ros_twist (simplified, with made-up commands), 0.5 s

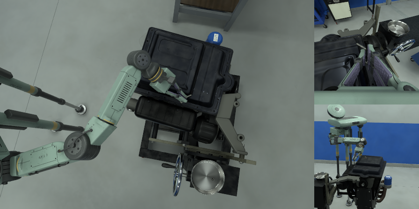R 388 737 1032, 75 33 -58, 40 -92 0, 4. Camera 476 552 1885, -14 9 -99, 56 83 0

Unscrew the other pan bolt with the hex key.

twist: {linear: {x: -0.004, y: 0.000, z: -0.002}, angular: {x: 0.00, y: 0.01, z: -0.13}}
gripper: {position: 0.000}
